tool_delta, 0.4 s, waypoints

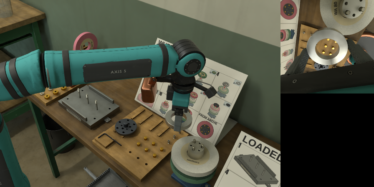R 125 619 652, -1 100 1, -21 1 -98, 87. Base. Camera 1644, 0 62 78, 100 0 0

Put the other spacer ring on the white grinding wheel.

R566571504499501505490 B500500500
